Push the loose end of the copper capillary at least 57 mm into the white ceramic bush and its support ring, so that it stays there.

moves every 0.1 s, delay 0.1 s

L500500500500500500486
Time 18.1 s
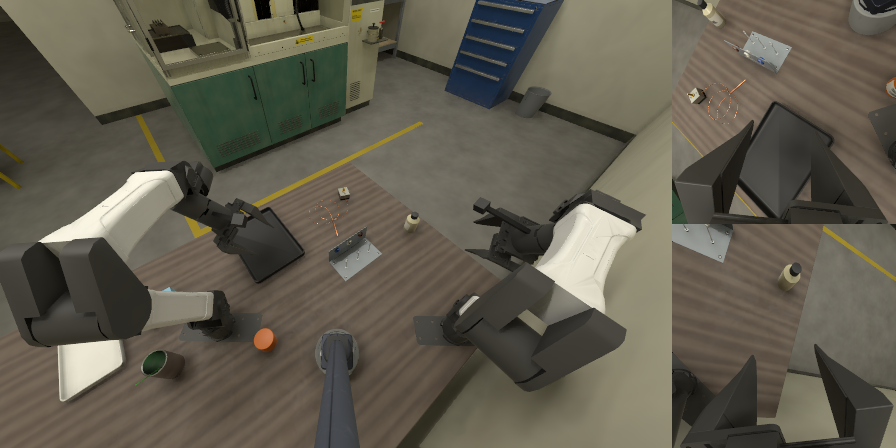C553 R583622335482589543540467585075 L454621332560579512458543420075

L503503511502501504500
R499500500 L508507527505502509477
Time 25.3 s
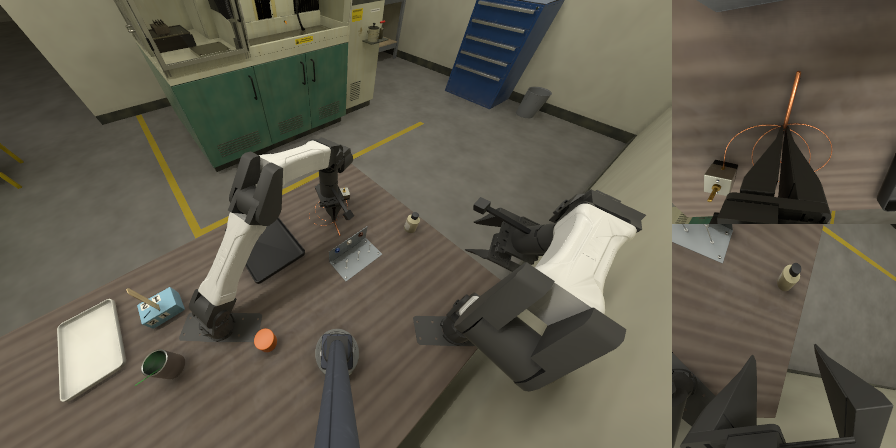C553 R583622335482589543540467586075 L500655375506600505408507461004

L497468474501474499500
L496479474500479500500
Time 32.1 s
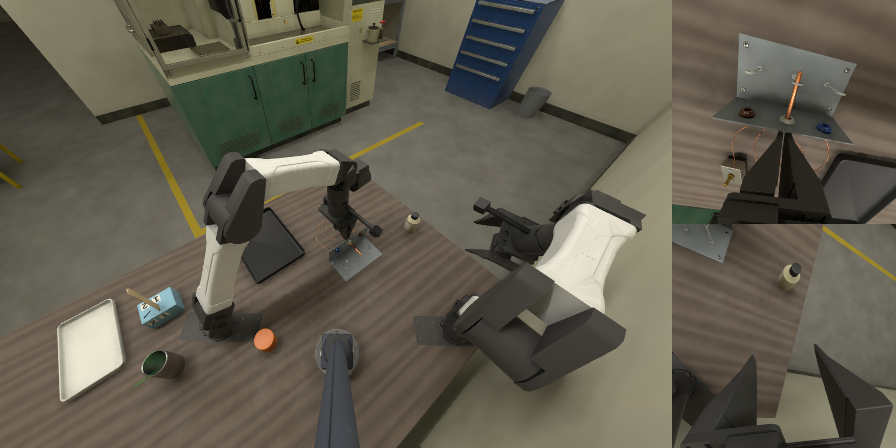C553 R583622335482589543540467586075 L510646348506600502426506433004

L499506498495501496514
hold
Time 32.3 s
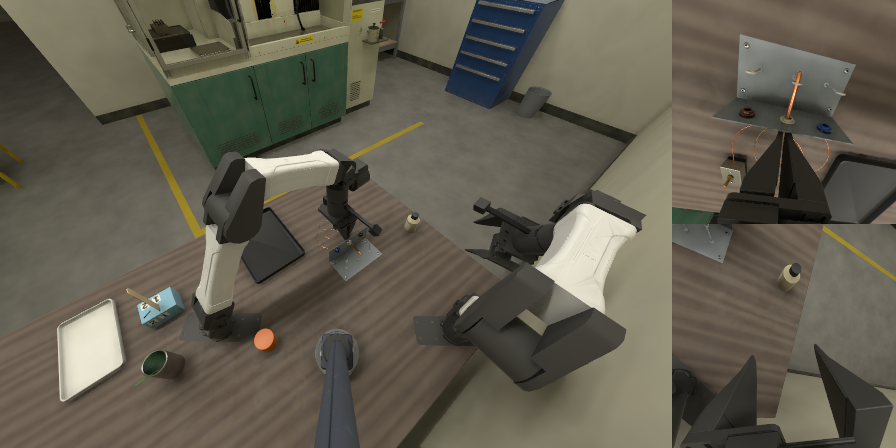C553 R583622335482589543540467586075 L510646348508600500426506433004

hold
hold
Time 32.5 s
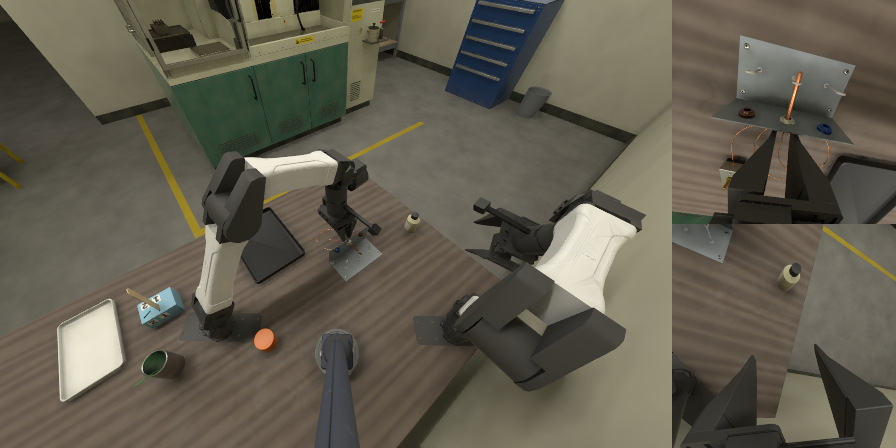C553 R583622335482589543540467586075 L510646348509600499426506433018

L499501498498501500503
L493488496497502500500
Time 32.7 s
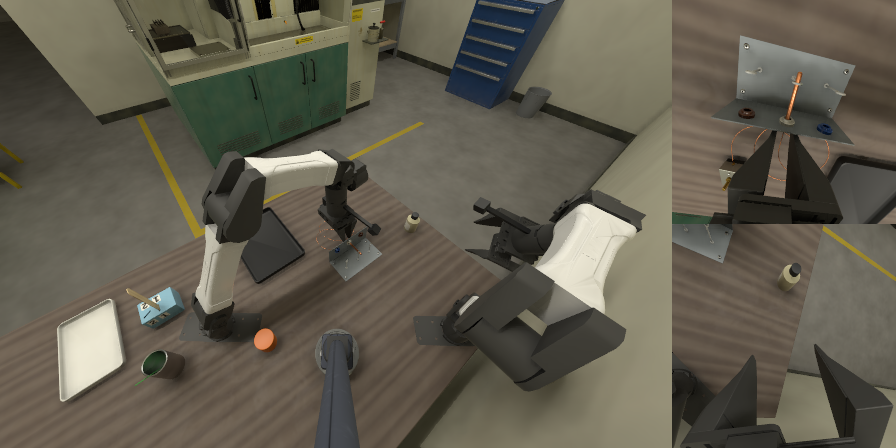C553 R583622335482589543540467586075 L510646348509600499426506433021

L488472497497503501503
L491457509501502498500
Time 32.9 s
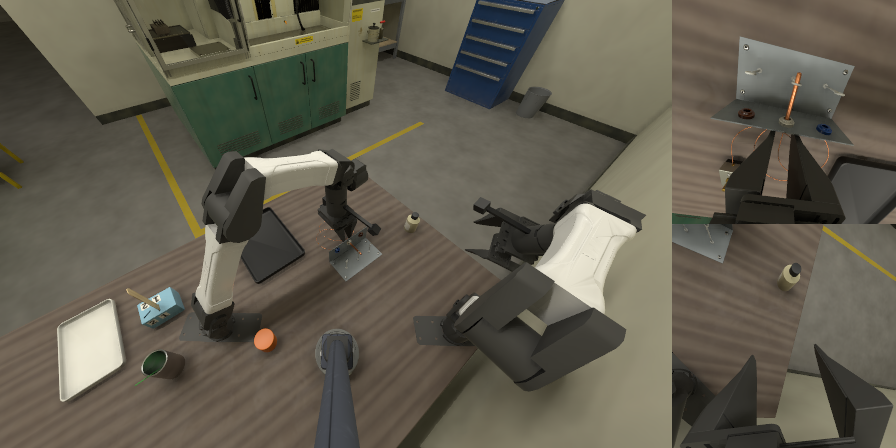C553 R583622335482589543540467586075 L509646348509600498425505434024

L497445522505502493503
L497441526510501487500
